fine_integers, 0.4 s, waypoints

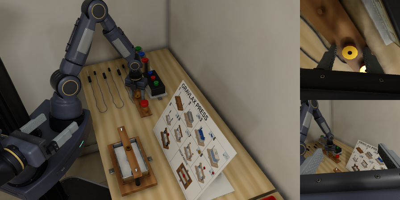R 357 -174 497, 14 99 -7, 97 -13 19, 110. L 267 478 24, 0 0 -100, 100 1 0, 53. Base. Camera 774 -526 993, -30 68 -67, 93 36 -5
35716,-17417,49692,-12794,-13430,-14081,11000,26742,47799,2355,22096,22317,-57,5265,0,0,0

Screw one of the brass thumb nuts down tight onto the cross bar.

35725,-17413,49689,-12783,-13433,-14090,11000,26755,47828,2298,22101,22318,-23,1264,-4,-6,-4
